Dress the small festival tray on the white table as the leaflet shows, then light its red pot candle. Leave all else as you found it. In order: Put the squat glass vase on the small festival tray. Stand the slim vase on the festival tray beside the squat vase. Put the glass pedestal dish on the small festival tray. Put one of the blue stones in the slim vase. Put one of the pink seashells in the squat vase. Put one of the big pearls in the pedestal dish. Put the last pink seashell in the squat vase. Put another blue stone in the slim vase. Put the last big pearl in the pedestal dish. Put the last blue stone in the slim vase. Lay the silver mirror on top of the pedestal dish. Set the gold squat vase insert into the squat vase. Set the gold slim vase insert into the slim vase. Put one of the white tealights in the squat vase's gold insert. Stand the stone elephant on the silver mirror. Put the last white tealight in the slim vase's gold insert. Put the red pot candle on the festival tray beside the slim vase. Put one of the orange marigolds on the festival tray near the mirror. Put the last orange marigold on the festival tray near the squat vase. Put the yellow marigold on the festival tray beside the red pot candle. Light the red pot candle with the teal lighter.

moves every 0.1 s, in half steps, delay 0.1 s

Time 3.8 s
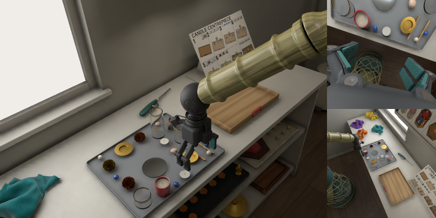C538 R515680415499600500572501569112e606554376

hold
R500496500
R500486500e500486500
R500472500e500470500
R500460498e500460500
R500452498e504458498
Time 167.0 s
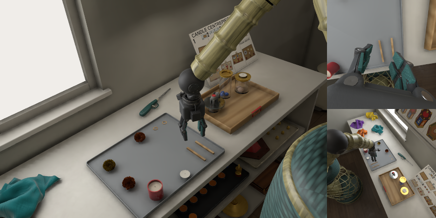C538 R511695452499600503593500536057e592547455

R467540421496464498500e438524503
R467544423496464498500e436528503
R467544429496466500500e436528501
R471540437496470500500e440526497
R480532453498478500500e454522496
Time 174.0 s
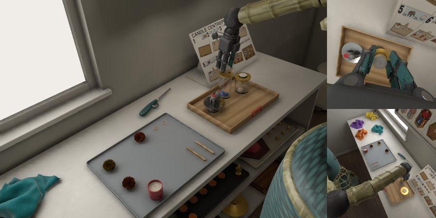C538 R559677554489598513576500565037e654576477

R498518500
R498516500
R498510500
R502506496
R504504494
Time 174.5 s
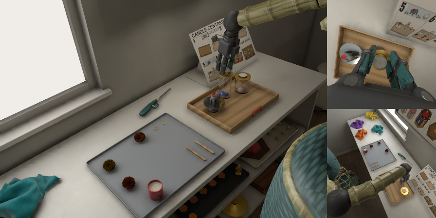C538 R559681554489598513576500565037e653577478

R502504498496500496500
R498506500488500491500
R494508502485500487500
R492506502485500487500
R496504502490500490500
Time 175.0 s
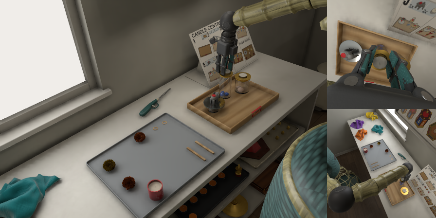C538 R558682554497600503576500565037e645578481

R498504500494500494500
hold
hold
R500500500500500500515
R500500500500500500513
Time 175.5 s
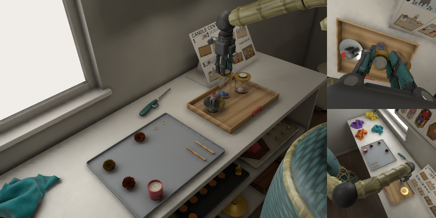C538 R558683554499600500576500565048e643579482

hold
hold
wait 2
R498482498e506500498
R498466494e508492494
R487460475e503478488
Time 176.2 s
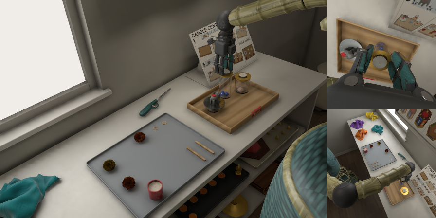C538 R558681554499600500576500565050e644578481

R472464449e499470484
R457478424e493468484
R450492408e485468485
R446502402e479470485
R446506402e475474487
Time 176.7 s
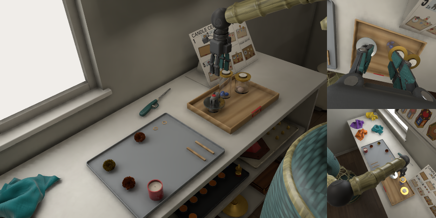C538 R548675536499600501576500565050e641569476

R446508402e469474487
R448512400498500500523e463474488
R446512402e459474488
R446512404e455476488
R446514404498498500500e451478488
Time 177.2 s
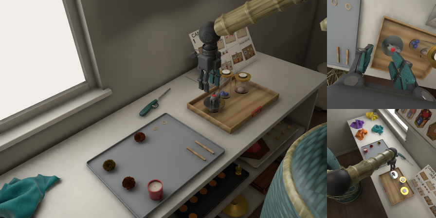C538 R533678510500600501576500565071e631562472

R446516402e447478488
R448516402e443478486
R448516404e439480485
R448518404e435482483
R446518404e431484481
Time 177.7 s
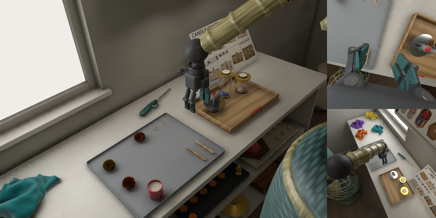C538 R517683481500600501576500565073e614555468

R446518404e427486479
R446520404e425488477
R448520404e423488473
R448520404e421490469
R448520406e419494467
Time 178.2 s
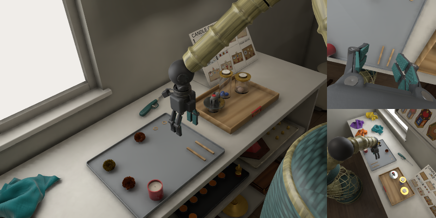C538 R502688454500600500576500565073e592551460

R448522404e418496465
R446522406e416498462
R446522406e416500458
R446522406e418504455
R448524406500498500500e420506453
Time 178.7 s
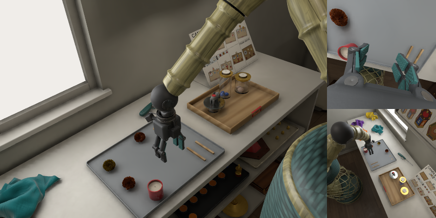C538 R487695428500600500576500565073e568550448

R450522412e424508453
R457522422e432510457
R470518443
R480514465
R491506484
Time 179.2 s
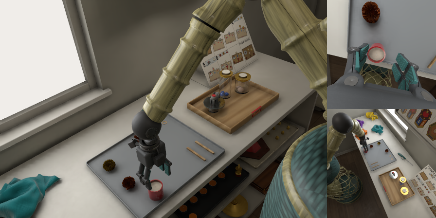C538 R477700410500600501575499566073e552552437

R498502496
hold
hold
hold
hold
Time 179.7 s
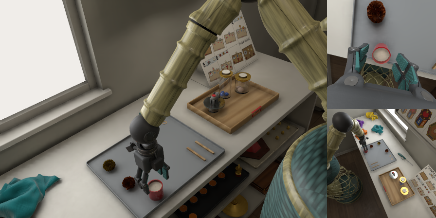C538 R477700410500600500575500566073e551552437

R502500502
hold
hold
hold
R500514498
R502528498
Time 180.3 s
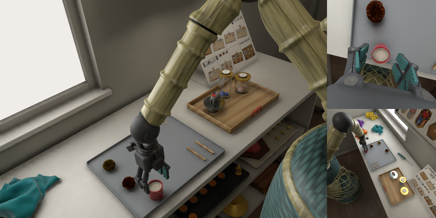C538 R477701410500600500575500566073e550553437

R502540498
R500544498e472524499
R500536498e480520503
R500520500e488510501
Re496502498
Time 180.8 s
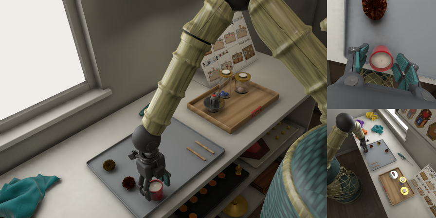C538 R477711410500600500575500566073e545558437

hold
R500500500500500500474
hold
hold
hold
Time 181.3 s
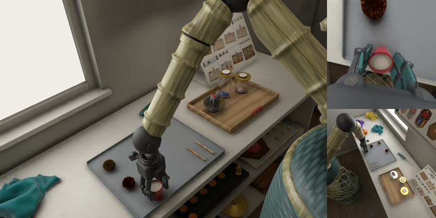C538 R477711410500600500575500566053e545558437

R500500498
R500500498500500500493
R500500498500500500504
hold
R500500500
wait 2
R504490504
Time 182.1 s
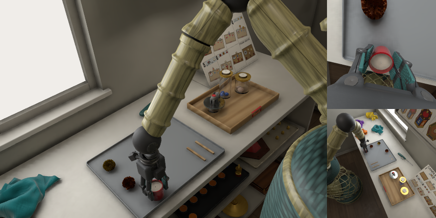C538 R477711410500600500575500566053e544558436

R511480514
R528472535
R545472558
R557474574e576484551
R564476581e584488554
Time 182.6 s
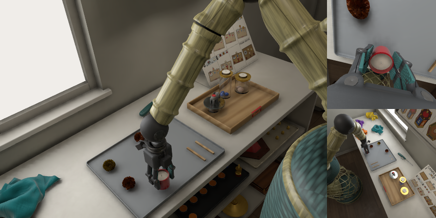C538 R486705421500600500575500566053e558553444

R564478583e584490550
R564482581
R562484581500502500500
R562484581e586498540
R564484581e590502540
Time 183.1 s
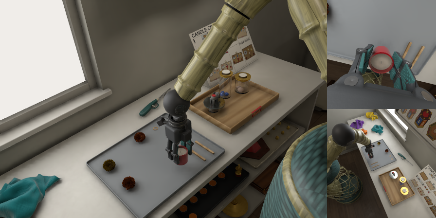C538 R506700446499600500575501566053e582551457

R564486581e588504534
R564486581e585506530
R562486583e585508528
R562488583e585512526
R564488583e583514522
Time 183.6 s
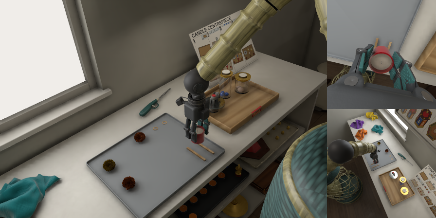C538 R522697467499600499575501566052e607554466

R564488583e581514519
R564490583e579518517
R562494583e575520515
R562494583e573522511
R564494583e570522509
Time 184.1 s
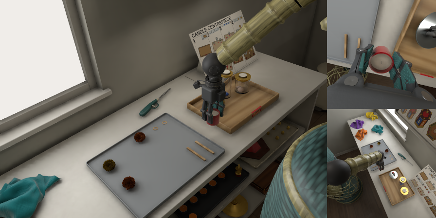C538 R540695490499600499575501566052e630559471

R564494583e566524509
R562496583e560526509
R562500583e556528510
R562504585502502498500e552530508
R562508583e546532508
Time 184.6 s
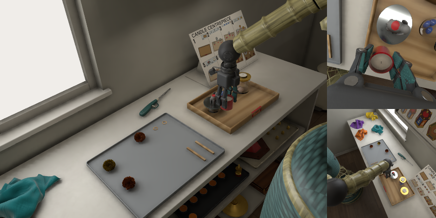C538 R560696515500600499576501565052e648568474

R562514583e542534510
R560518582502500500500
R553530572
R543540558
R524536535e505528514
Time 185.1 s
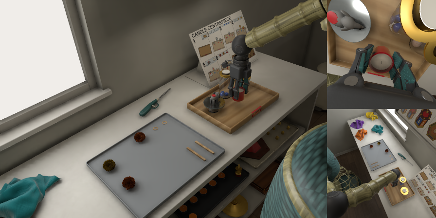C538 R574703533500600499576501565052e656578477

R509528514
R500512502
R498500498
hold
hold
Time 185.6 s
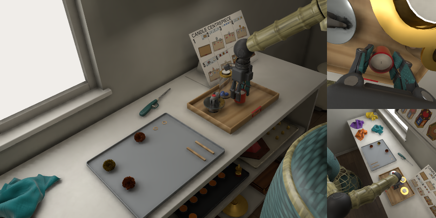C538 R575707535500600500576500565052e656580479

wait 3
R498498498
R498498498
hold
hold
R500508498
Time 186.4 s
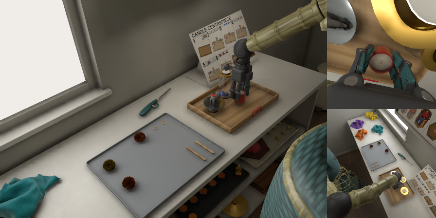C538 R575707535500600500576500565052e656580479

R498518498
R498518500
R500512500500500500515
R500504498500500500513
hold
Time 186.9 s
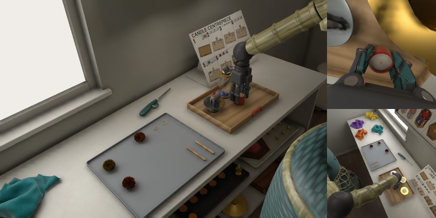C538 R575711535500600500576500565056e654581480

R500498498
hold
hold
hold
R498482498
R498460498e514488489
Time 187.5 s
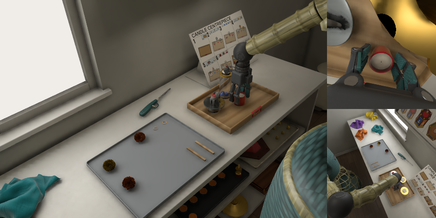C538 R575710535500600500576500565066e655581479

R494432494e521476481
R485412485e517464473
R464414465e499454474
R444430446e479454479
R429450435e461456484
